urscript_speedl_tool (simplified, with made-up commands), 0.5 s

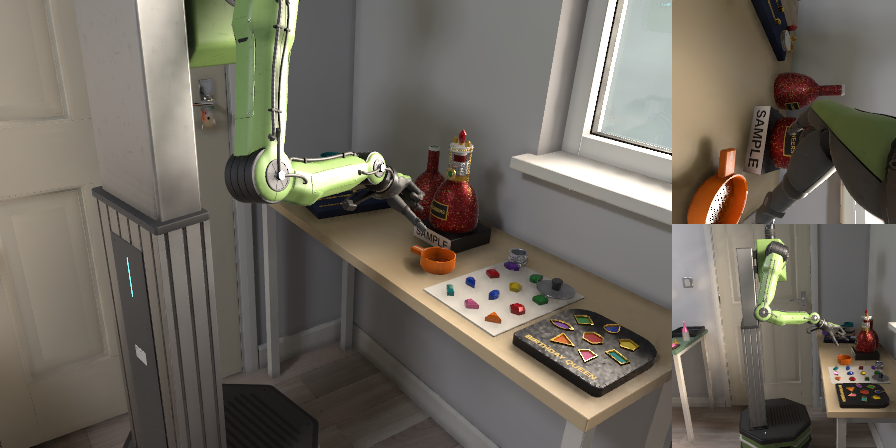R 204 516 1213, 72 69 -6, 8 0 100, 71, tips 15 -12 123, 15 106 124, 6 44 74, -10 41 66. Base. Camera 1378, 1 41 91, 100 -2 0

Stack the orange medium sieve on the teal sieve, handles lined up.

speedl(in_tool([0.008, -0.061, 0.033, 0.13, 0.21, 0.16]), a=5)
rq_move(86)
set_thumb([0.000, 0.009, 0.002])
set_index([0.000, -0.015, 0.004])
set_middle([0.000, 0.000, 0.000])
set_ring([0.000, 0.000, 0.000])
set_base([0.000, 0.000, 0.002])
